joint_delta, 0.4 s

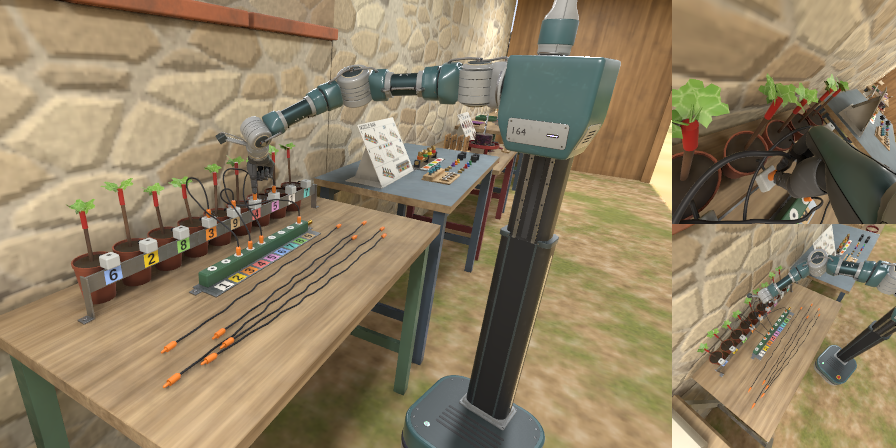R joints 79 73 -109 54 -110 81 -54, 386 -706 167, 3 -4 -100, -71 -71 0, 0, tips 14 39 125, 16 55 126, 7 44 67, -10 42 59, -22 40 54. Torso joints 827. Base. Camera 1121 339 558, -68 -63 -37, -69 72 6

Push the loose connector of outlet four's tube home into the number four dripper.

R526525505540481526494512t501487499i499510499m500500506r500499505l501498505 B500500500
